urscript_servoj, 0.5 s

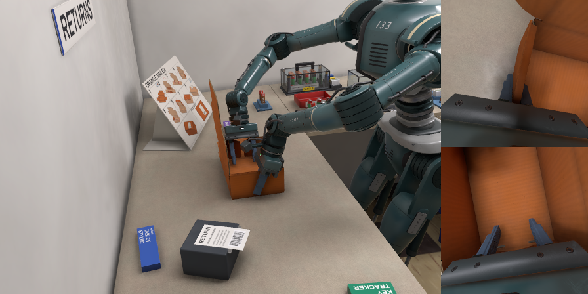R joints 75 29 -104 76 103 -50 -54, 506 -80 18, 0 42 -91, 100 4 1, 60. L joints 78 32 -109 97 54 -61 81, 501 127 24, 36 0 -93, 2 -100 0, 10. Torso joints 448. Base. Camera 675 1203 681, -6 -90 -43, -99 11 -8
servoj([1.3086, 0.5138, -1.8089, 1.3261, 1.7970, -0.8647, -0.9379]) # right
rq_move(115) # right
servoj([1.3690, 0.5519, -1.9108, 1.6850, 0.9412, -1.0613, 1.4086]) # left
rq_move(233) # left
set_torso([0.448])
set_base([0.000, 0.000, 0.0000])

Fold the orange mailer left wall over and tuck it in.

servoj([1.2869, 0.5076, -1.8122, 1.3105, 1.7921, -0.8420, -0.9484]) # right
servoj([1.3315, 0.5443, -1.9226, 1.6344, 0.9431, -1.0074, 1.3807]) # left
rq_move(223) # left
set_torso([0.445])
set_base([0.000, 0.000, -0.0003])
